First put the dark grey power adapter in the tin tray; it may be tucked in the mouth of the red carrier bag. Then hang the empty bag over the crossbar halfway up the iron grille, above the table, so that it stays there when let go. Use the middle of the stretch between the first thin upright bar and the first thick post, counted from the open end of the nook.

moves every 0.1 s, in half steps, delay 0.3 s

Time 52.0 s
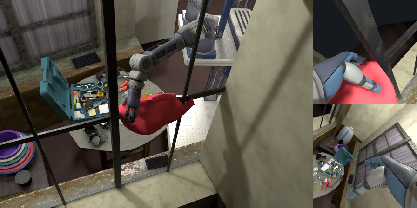C552 R515680621500600500400500494081t513490603i518589604m503590605r489590602e587680673 L489763442467594487483507598081t512507604i518415605m503414605r489414602e558729532

hold
hold
L502498502
hold
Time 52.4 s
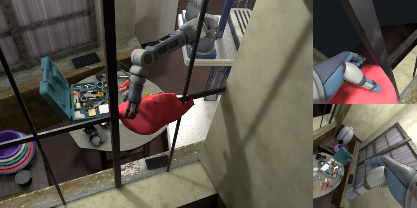C552 R515680621500600500400500494081t513490603i518589604m503590605r489590602e587680673 L489759442465593487482507598081t512507604i518415605m503414605r489414602e559727533

hold
hold
hold
hold
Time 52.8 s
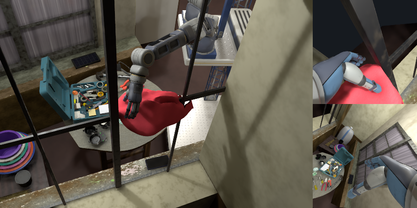C552 R515680621500600500400500494081t513490603i518589604m503590605r489590602e587680673 L489758442465593487482507598081t512507604i518415605m503414605r489414602e559727533

hold
L504496501t500499500i500501500m500502500r500501500
L513490506t500487500i500514500m500513500r500512500
L524484510
L540478517503498495500t500489500i500511500m500511500r500512500
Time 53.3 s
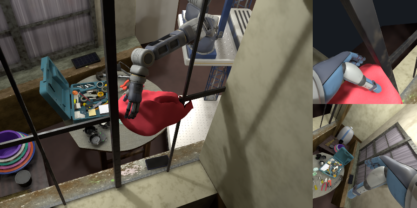C552 R515680621500600500400500494081t513490603i518589604m503590605r489590602e587680673 L489758442465593487482507598081t512507604i518415605m503414605r489414602e559727533

L549478522506498489500r500505500
L557486522510496478500t500496500i500503500m500501500r500503500
L559496522513494471500t501491500i500505500m500502500
L553502521513494471500t500497500i500502500m500501500
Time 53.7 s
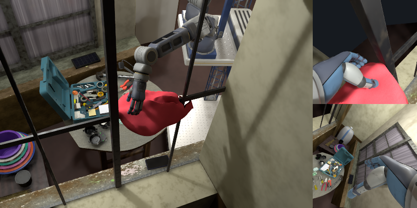C552 R515680621500600500400500494081t513490603i518589604m503590605r489590602e587680673 L494756444467593487481507598055t512495604i518428605m503426605r489426602e564723534

L548508518512494475500t500501500i500498500
L533518512507496482500
L518528507504498491500
L509534504
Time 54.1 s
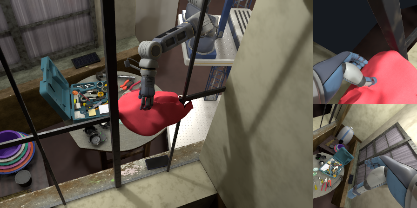C552 R515680621500600500400500494081t513490603i518589604m503590605r489590602e587680673 L506755448485599494479503598045t513488605i518432605m503429605r489428602e566719536

L505536503t500495500i500505500m500505500r500505500
L502536502t500495500
L500536502i500505500m500505500r500505500
L503528504t500496500i500505500m500505500r500505500
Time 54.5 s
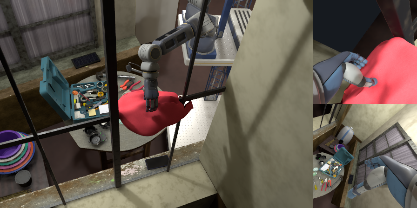C552 R515680621500600500400500494081t513490603i518589604m503590605r489590602e587680673 L511762450493600498477501597050t512492605i518429605m503429605r489429602e567719535

L503520504502500502500t500496500i500505500m500505500r500505500
L502516502504500501500t500496500i500505500m500504500r500505500
L502516502504500501500t500496500i500505500m500504500r500505500
L502514502504500501500t500496500i500505500m500504500r500505500
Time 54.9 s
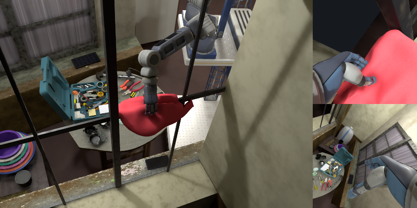C552 R515680621500600500400500494081t513490603i518589604m503590605r489590602e587680673 L511769450493600498477500597038t513486605i518436605m503436605r489435602e568720534

L504512501t500496500i500505500m500504500r500505500
L502510502502500502500t500495500i500505500m500504500r500505500
L503508504t500495500i500505500m500504500r500505500
Lt500495500i500505500m500504500r500505500
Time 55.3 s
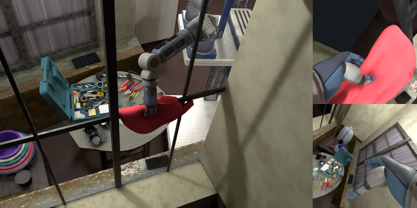C552 R515680621500600500400500494081t513490603i518589604m503590605r489590602e587680673 L511773450492600501477497597028t513482605i518442605m503441605r489442602e568722533

Lt500495500i500505500m500504500r500505500
Lt500495500i500505500m500504500r500505500
Lt500494500i500506500m500504500r500505500
Lt500494500i500506500m500504500r500506500
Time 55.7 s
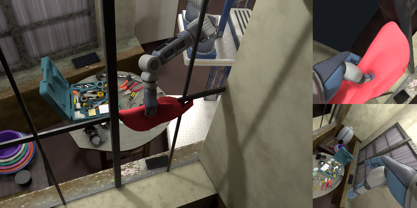C552 R515680621500600500400500494081t513490603i518589604m503590605r489590602e587680673 L510775450492600502477496597019t513478605i518447605m503445605r489447602e568722533

Lt500494499i500506499m500505500r500506500
Lt500493499i500507499m500505500r500506500
Lt500493499i500508498m500505500r500506499
L502498502t500498499i499503499m500505500r500506499
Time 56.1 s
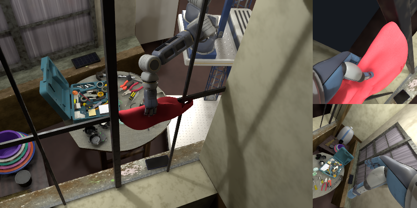C552 R515680621500600500400500494081t513490603i518589604m503590605r489590602e587680673 L510774450492600502477496597008t513472605i518453606m503450605r489453603e568722533

Lt500501499i499496498m500494500r500495499
Lt500514498i498481497m500479499r501476498
L503496504t500529498i498466496m500467499r502460496
L504494501t501540496i499466499m500467500r501461498
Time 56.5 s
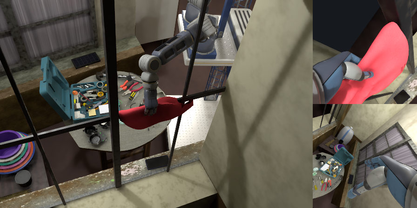C552 R515680621500600500400500494081t513490603i518589604m503590605r489590602e587680673 L511774450492600502477496597005t513472606i519453607m503456605r489458603e568722533

L504494501t500527498i500480501m500477500r501480500
L502494502t500510500i501494502
L502494502t499499501i501498501r500499501
L502494502m500499500
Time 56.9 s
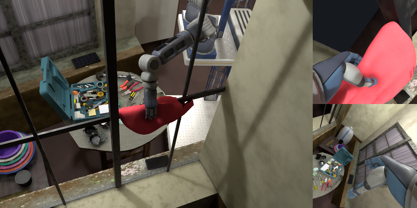C552 R515680621500600500400500494081t513490603i518589604m503590605r489590602e587680673 L511774450492600502477496597072t513505604i516419604m503421605r490417601e569722533

L502494502t500498501
L502492502
L502490502
L504480501i500499500r500503500
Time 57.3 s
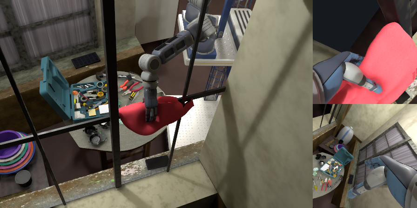C552 R515680621500600500400500494081t513490603i518589604m503590605r489590602e587680673 L510773450492600502477496597081t513508604i517414605m503414605r490414602e568722533

L504470501t500493501i500502500m500502500r500505500
L502462502t500488502i500505501m500504500
L502456502t500501500i500499500m500499500r500497500
L504454501m500498500
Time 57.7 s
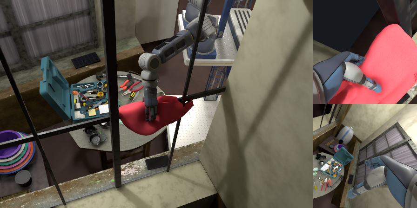C552 R515680621500600500400500494081t513490603i518589604m503590605r489590602e587680673 L510771450492600502477496597081t513507604i517414605m503414605r490415602e568721533

L503456504m500498500
L503468504
L502478502
hold
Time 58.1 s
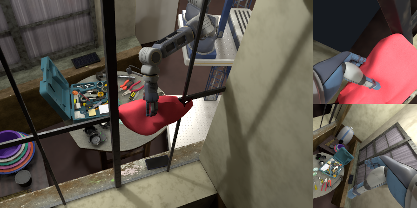C552 R515680621500600500400500494081t513490603i518589604m503590605r489590602e587680673 L511762450492600502477496597077t513505605i517416606m503414605r490414602e566720535

hold
hold
L507490503
L511478506
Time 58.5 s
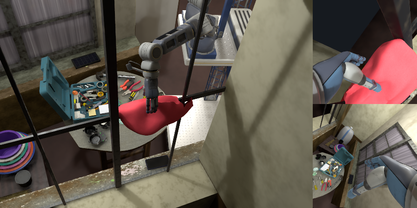C552 R515680621500600500400500494081t513490603i518589604m503590605r489590602e587680673 L510758450492600502477496597079t513506604i517415606m503414605r490414602e566720535

L517464513
L520456521
L515458538
L509468557
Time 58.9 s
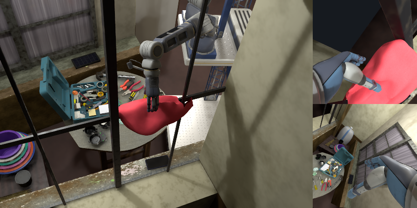C552 R515680621500600500400500494081t513490603i518589604m503590605r489590602e587680673 L512754451492600502477496597079t513507604i517415606m503414605r490414602e567718536

L500480577
L494488591
L489490598
L491490597
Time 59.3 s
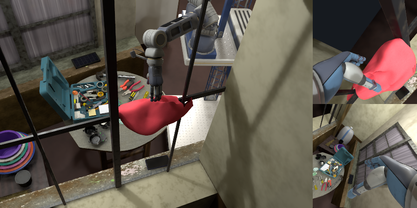C552 R515680621500600500400500494081t513490603i518589604m503590605r489590602e587680673 L514748463492600502477496597079t513507604i517415606m503414605r490414602e573707543

L491492593
L493492583
L493494562
L497496539
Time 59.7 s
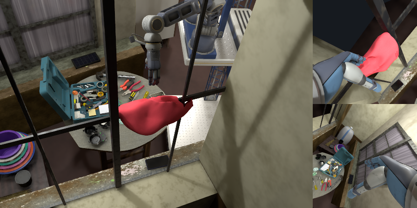C552 R515680621500600500400500494081t513490603i518589604m503590605r489590602e587680673 L511746484492600502477496597079t513507604i517415606m503414605r490414602e578696556

L501498518
hold
L502498502
hold
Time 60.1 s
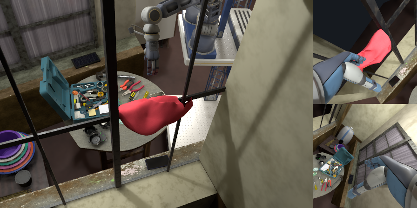C552 R515680621500600500400500494081t513490603i518589604m503590605r489590602e587680673 L510746493492600502477496597079t513507604i517415606m503414605r490414602e579692562

hold
hold
hold
hold
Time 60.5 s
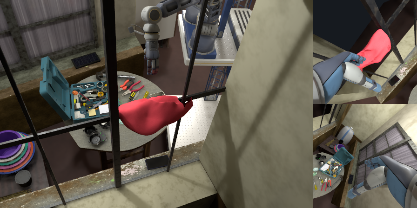C552 R515680621500600500400500494081t513490603i518589604m503590605r489590602e587680673 L510746493492600502477496597079t513507604i517415606m503414605r490414602e579692562

hold
hold
hold
hold
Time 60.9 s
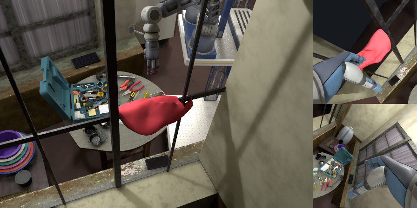C552 R515680621500600500400500494081t513490603i518589604m503590605r489590602e587680673 L510746493492600502477496597079t513507604i517415606m503414605r490414602e579692562

done
